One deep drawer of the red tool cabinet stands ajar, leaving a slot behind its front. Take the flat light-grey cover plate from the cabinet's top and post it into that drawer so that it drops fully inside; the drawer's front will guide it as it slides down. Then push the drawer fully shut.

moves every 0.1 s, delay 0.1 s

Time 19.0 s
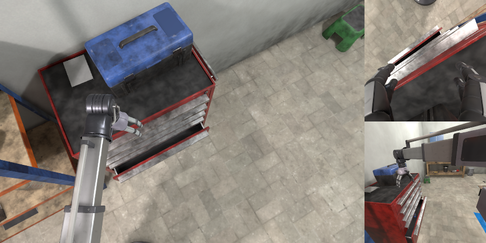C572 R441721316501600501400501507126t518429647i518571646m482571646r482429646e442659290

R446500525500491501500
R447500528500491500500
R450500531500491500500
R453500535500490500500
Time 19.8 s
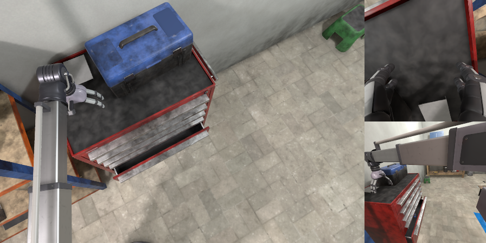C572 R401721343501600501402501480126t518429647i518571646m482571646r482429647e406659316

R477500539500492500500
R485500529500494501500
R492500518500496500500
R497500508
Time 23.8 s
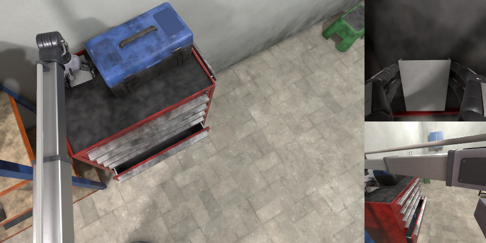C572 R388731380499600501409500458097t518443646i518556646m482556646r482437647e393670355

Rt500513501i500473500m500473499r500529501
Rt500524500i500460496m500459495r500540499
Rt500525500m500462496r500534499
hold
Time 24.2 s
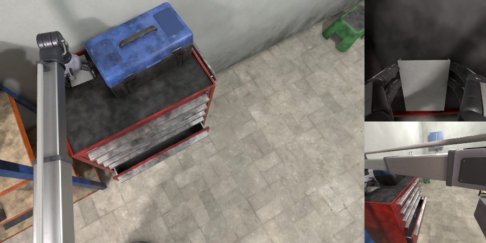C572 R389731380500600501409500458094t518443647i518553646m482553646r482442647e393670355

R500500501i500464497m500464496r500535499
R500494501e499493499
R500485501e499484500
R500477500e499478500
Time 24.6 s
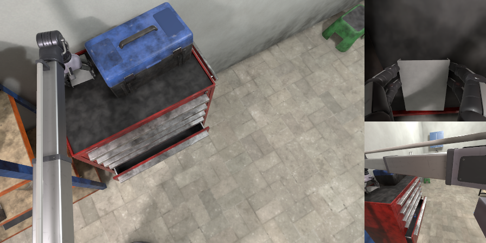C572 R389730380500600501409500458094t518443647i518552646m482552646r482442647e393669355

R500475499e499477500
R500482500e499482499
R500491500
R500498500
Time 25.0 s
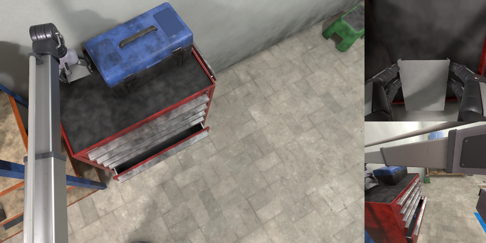C572 R389722380500600501409501458094t518443647i518552646m482552646r482442647e393660355

hold
hold
hold
R501500496500502502500
R502500491499504504500
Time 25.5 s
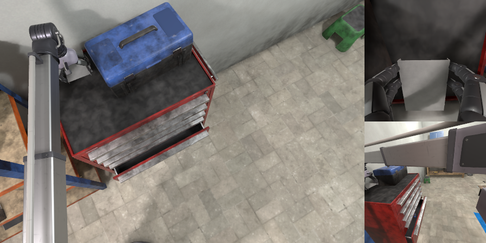C572 R389722380500600501409501458094t518443647i518552646m482552646r482442647e393660355

R503499482498507509500
R504498475496510512500
R505496471495512514500
R506494470495513515500
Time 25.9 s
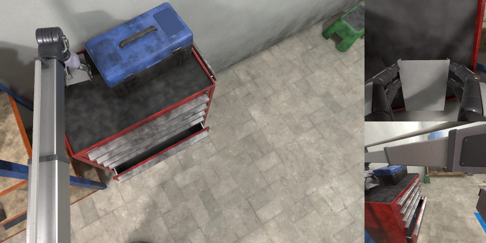C572 R389721374489599498406489466094t518443647i518552646m482552646r482442647e400660350

R506493470495512516500
R506491469495512515500
R507489471494513515500
R507487472494513515500
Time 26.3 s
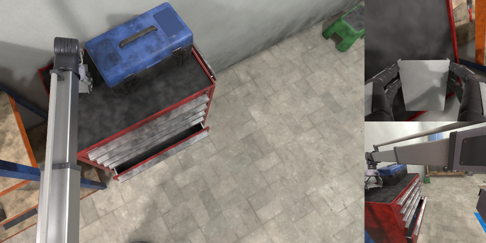C572 R391718361468594495407467485094t518443647i518552646m482552646r482442647e414660339

R509486473494513515500
R509485473494512515500
R511483474494512515500
R512482476494512514500
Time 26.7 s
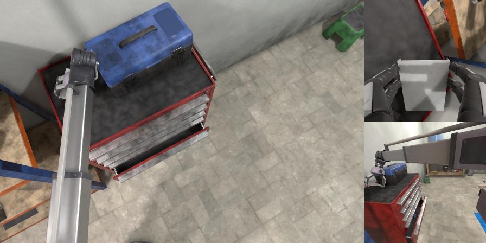C572 R394712350447585495415448506094t518443647i518552646m482552646r482442647e427660328

R514481477493512514500
R514479477493512515500
R515479479494512515500
R516478480494513514500
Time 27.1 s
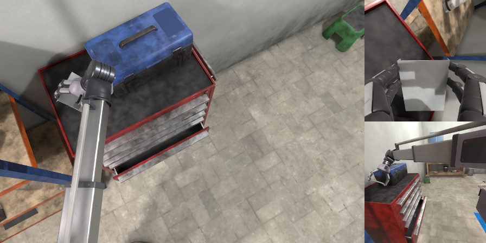C572 R398704340430572498430433526094t518443647i518552646m482552646r482442647e441660316

R518478481493512514500
R520476481493512515500
R520476483494512515500
R522475483494513515500
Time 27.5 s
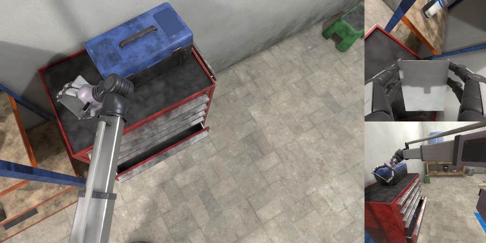C572 R405695332417556505451424543094t518442647i518552646m482552646r482442647e454660304

R522475484493512515500
R523475485493512515500
R525475486494512515500
R525475486494512515500
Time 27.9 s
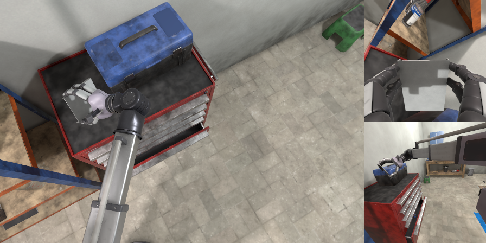C572 R414684326409538517478422558094t518442647i518552646m482552646r482442647e466660291

R526475487494512515500
R526475488494511515500
R527476489494511515500
R529475489493512516500
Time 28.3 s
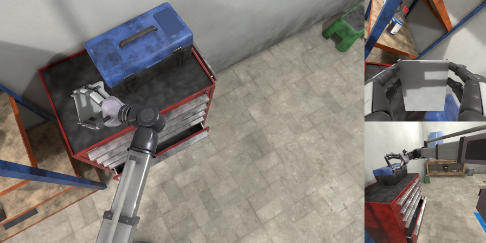C572 R425673321407521530504425566094t518442647i518552646m482552646r482442647e476660278

R529475489493512516500
R529476489494512516500
R529477490495511515500
R529478490495511515500
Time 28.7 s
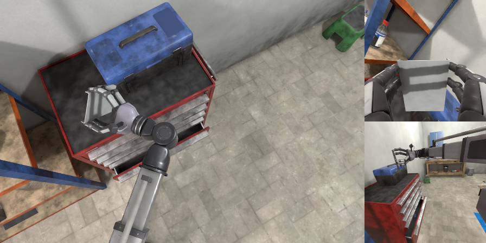C572 R437663316411504544532437570094t518442647i518552646m482552646r482442647e484660265

R531478490494511516500
R530479490495511516500
R531479491495511517500
R530480491495511517500
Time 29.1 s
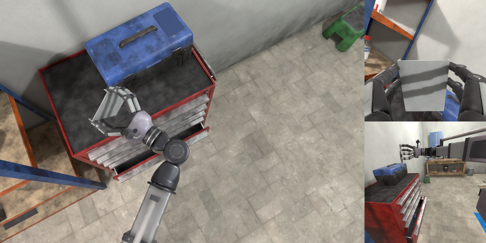C572 R450654313419489558555452568094t518442647i518552646m482552646r482442647e490660254

R530482491495511517500
R529483490496511517500
R530484491496511517500
R530484491496511517500
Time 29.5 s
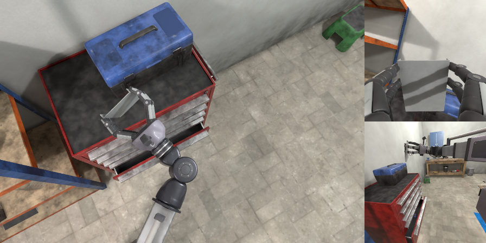C572 R463646309434476571575473561094t518443647i518552646m482552646r482442647e493660243

R526486492497509515500
R523489492498508513500
R517493494499506510500
R510495497500504506500
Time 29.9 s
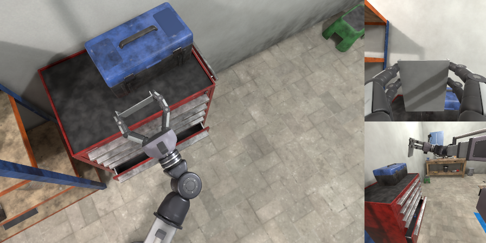C572 R475640306450467580586493551094t518443647i518552646m482552646r482442647e494660234

R504498499500502503500
R501499500
hold
hold
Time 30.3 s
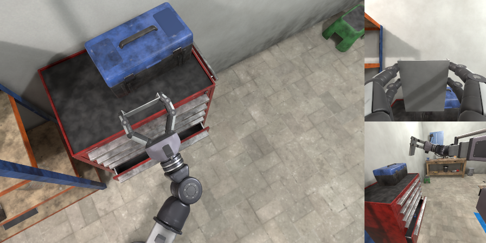C572 R478639305455465582588499547094t518443647i518552646m482552646r482442647e494660232

hold
R500502500
R500505500
R500508500e500509500
R500511500e500511500
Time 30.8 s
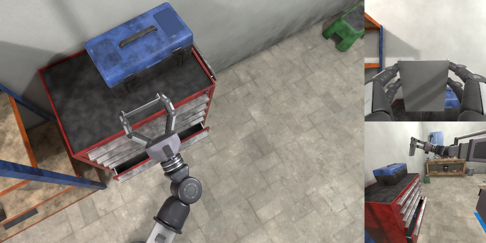C572 R478640305455465582588499547094t518443647i518552646m482552646r482442647e494661232

R500514500e500515500
R500518500e500519500
R499521500e500521500
R499525500e500522499
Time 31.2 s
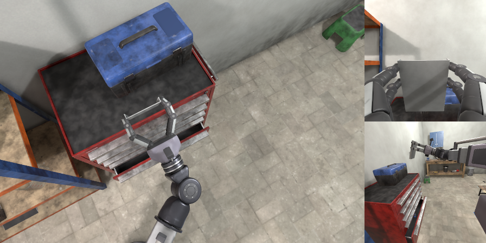C572 R478647305455465582588499547094t518443647i518552646m482552646r482442647e494667233

R500527500e501523499
R500528500e501523499
R500527499e501523499
R500526500e500523500
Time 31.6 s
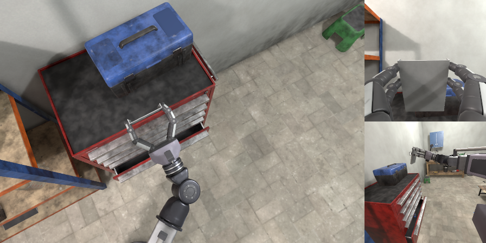C572 R478658305455467583588499547094t518443647i518552646m482552646r482442647e494677232

R500526500e501523500
R500525500e500523500
R500526500e500523500
R500526500e500523500
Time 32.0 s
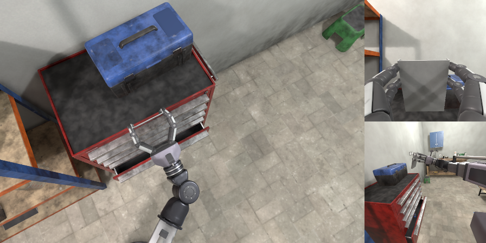C572 R478668305455467583588499547094t518443647i518552646m482552646r482442647e494687232

R500526500e500523500
R500526500e500523500
R500526500e500523500
R500526500e500523500
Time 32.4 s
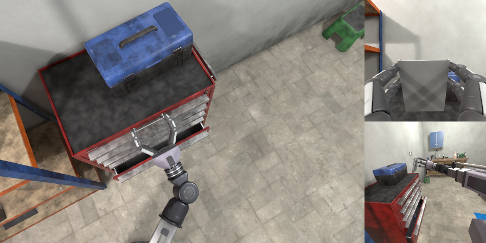C572 R478678305455467583588499547094t518443647i518552646m482552646r482442647e494697232

R500525500e500523500
R500525500e500523500
R499526500e500523500
R499526500e500523500
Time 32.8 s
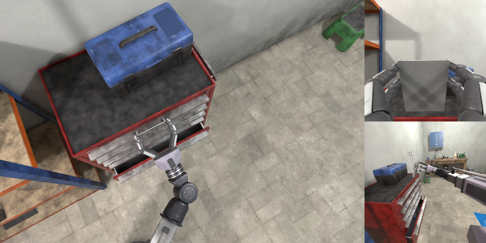C572 R478688305455467583588499547094t518443647i518552646m482552646r482442647e494707232

R500526500e500523500
R500525500e501523500
R500524500e500523500
R500525500e500523500
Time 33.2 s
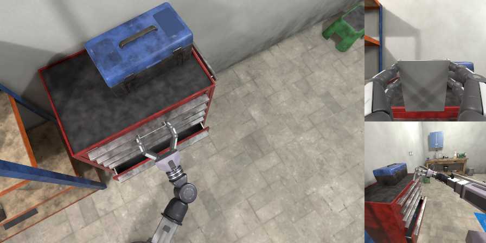C572 R478698305455467583588499547094t518443647i518552646m482552646r482442647e494717232

R500526500e500523500
R500525500e500523500
R500526499e500523500
R500525500e500523500
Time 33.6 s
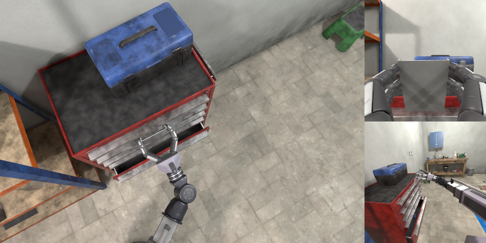C572 R478708305455467583588499547094t518443647i518552646m482552646r482442647e494727232

R500525500e500523500
R500526500e500523500
R500526500e500523500
R500525500e500523500
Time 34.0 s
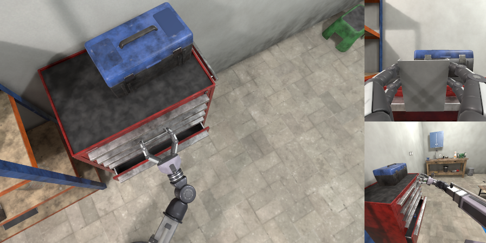C572 R478718305455467583588499547094t518443647i518552646m482552646r482442647e494737232

R500526500e500523500
R500526500e500523500
R499525500e500523500
R499524500e500523500
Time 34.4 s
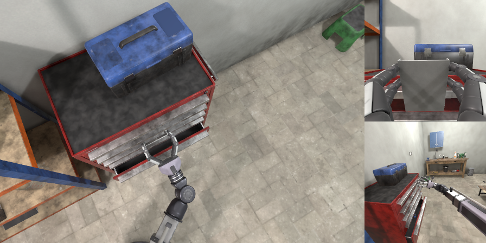C572 R478728305455467583588499547094t518443647i518552646m482552646r482442647e494747232

R500522500e500523501
R500519500e500523501
R500515500e500518501
R500510500e500511500
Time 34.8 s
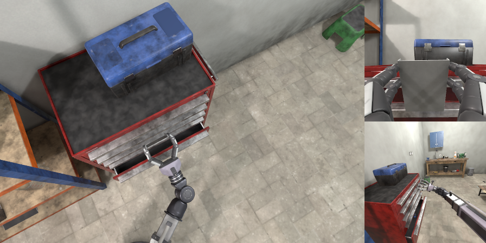C572 R478736305455465582588499547094t518443647i518552646m482552646r482442647e494757232

R500507500e500507500
hold
hold
hold
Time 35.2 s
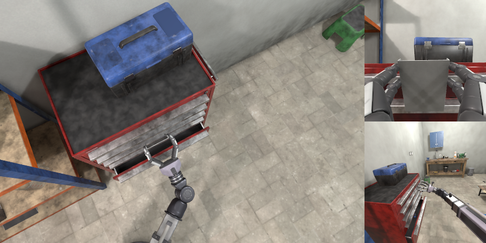C572 R478739305455465582588499547094t518443647i518552646m482552646r482442647e494760232

hold
R501495499502499502500
R501491499504499503500
R501490499505499503500
R501491500504499503500
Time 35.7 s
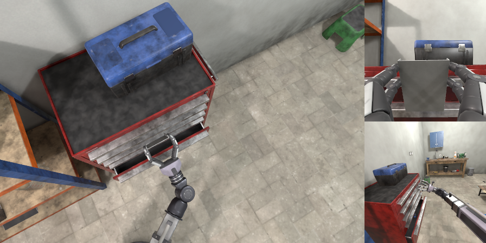C572 R478736305455461581588499548094t518443647i518552646m482552646r482442647e494760233

R501494500
R500497500501499501500
hold
hold
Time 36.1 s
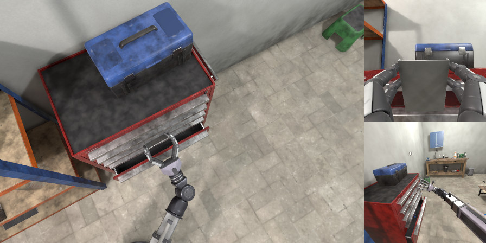C572 R478734305455458579587500549094t518443647i518552646m482552646r482442647e494760234

hold
R500502500
R500506500e500506500
R500510500e500511500
R500514500e500515500
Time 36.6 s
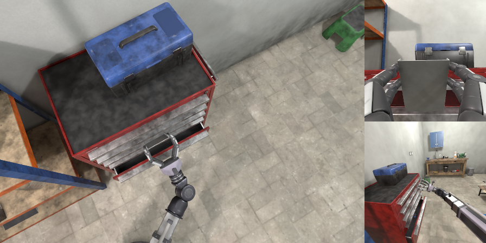C572 R478736305455458579587500549094t518443647i518552646m482552646r482442647e494761234

R500519500e500519500
R500523500e500522499
R500527500e500523499
R500529500e500523498
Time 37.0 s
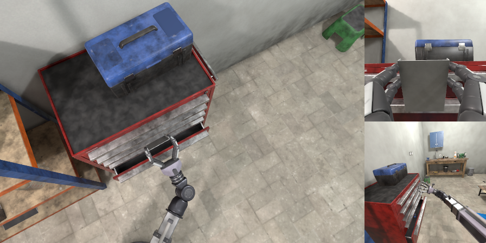C572 R479743305455458579587500549094t518443647i518552646m482552646r482442647e495769234

R500527500e500523499
R500526500e500523499
R500526500e500523499
R500526500e500523499
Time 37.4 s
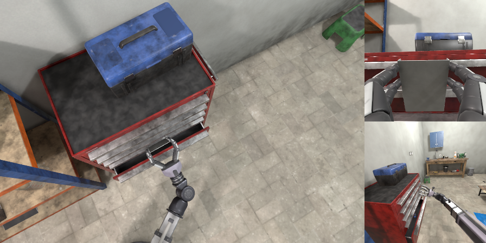C572 R479754305455460579587500549094t518443647i518552646m482552646r482442647e495779234

R500525500e499523500
R500525500e499523500
R500525500e499523500
R500525500e499523500
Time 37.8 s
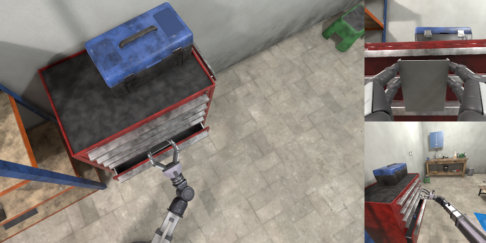C572 R479764305455460580587500549094t518443647i518552646m482552646r482442647e495789234

R500526500e499523500
R499526500e499523500
R500526500e499523500
R500525500e500523500
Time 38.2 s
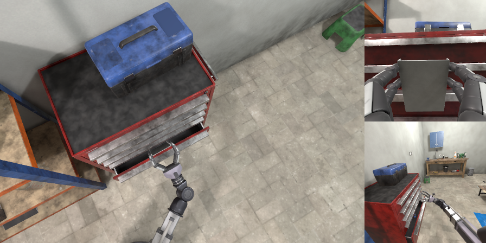C572 R479774305455460580587500549094t518443647i518552646m482552646r482442647e495799234

R500525500e500523500
R500525500e499523500
R500525500e500523500
R500525500e500523500
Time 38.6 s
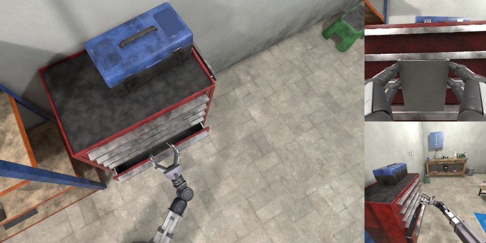C572 R479784305455460579587500549094t518443647i518552646m482552646r482442647e495809234

R500526500t500524499i500465496r500536499e499523499
R500526500e499523500
R500525500e499523500
R500525500e499523500
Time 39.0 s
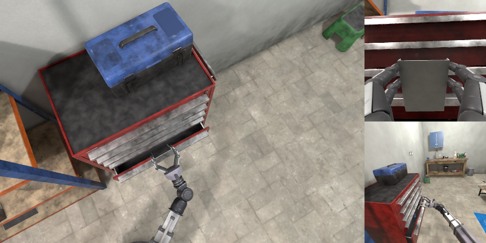C572 R479794305455460580587500549094t518443647i518552646m482552646r482442647e495819234

R500524500e499523500
R500521500e499523501
R499517500e499521501
R499512500e499515501
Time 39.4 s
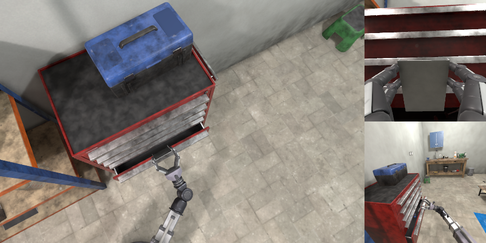C572 R479803305455459579587500549094t518443647i518552646m482552646r482442647e495829234

R500507500e499508500
hold
hold
hold
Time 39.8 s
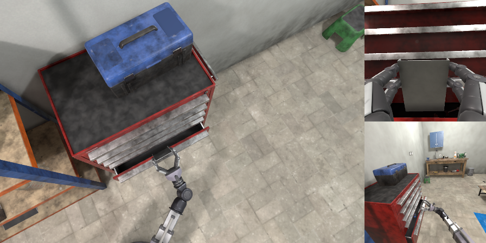C572 R479807305455458579587500549094t518443647i518552646m482552646r482442647e495833234

hold
R502503502499501499500
R503507503497501497500
R504509504496501497500
R503508504497501497500
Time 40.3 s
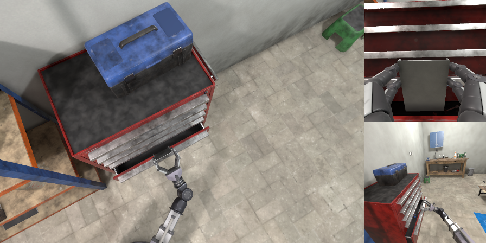C572 R479809305455461580587499549094t518443647i518552646m482552646r482442647e495833234

R502505502498501498500
hold
hold
hold
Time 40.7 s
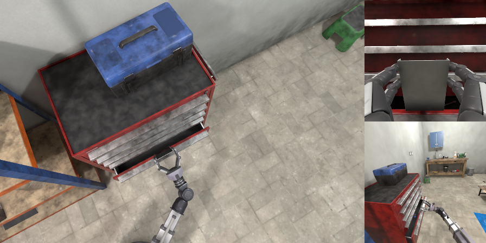C572 R480811306455464582588499548094t518443647i518552646m482552646r482442647e496833234

R500498500
R500493500e500493500
R500489500e500489500
R500490500e500490500
hold
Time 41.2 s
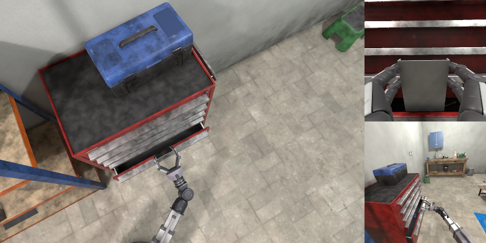C572 R480808306455464582588498548094t518443647i518552646m482552646r482442647e496830234

hold
hold
hold
R498500504
R495501509
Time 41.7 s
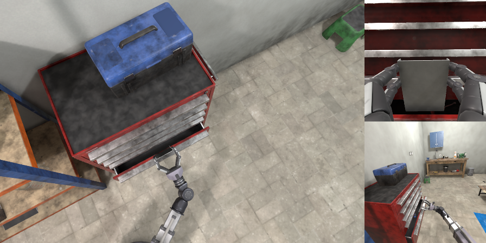C572 R480807306455464582588498548094t518443647i518552646m482552646r482442647e496829234

R493503514498500499500
R491506516497500498500
R491511516495500497500
R493514513493500497500
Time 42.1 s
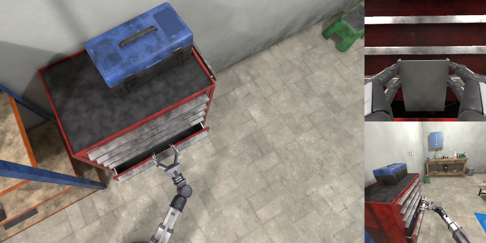C572 R477809312454467583588498548094t518443647i518552646m482552646r482442647e494829238

R494518511492500496500
R495519509491500495500
R496520507491500495500
R497519505491500495500
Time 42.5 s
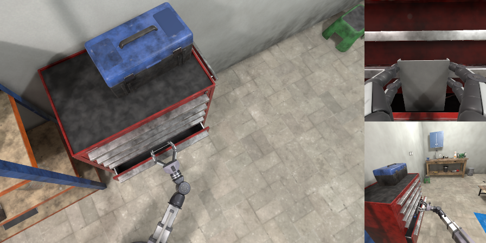C572 R475816317453478586588498548094t518443647i518552646m482552646r482442647e493829241

R498514504494500496500
R499509502496500498500
R499505501
hold
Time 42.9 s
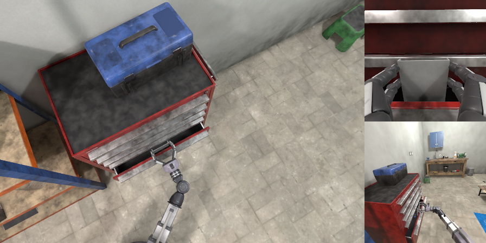C572 R474822318452489587588498548094t518443647i518552646m482552646r482442647e493829242

hold
R500500500500500500500
Rt500518501i500474499m500472499r500528501
Rt500506501i500491501m500491501r500509502
Rt500499500i500501500m500501500r500499500
Rt500499500i500501500m500501500r500499500
Rt500499500i500502500m500501500r500499500
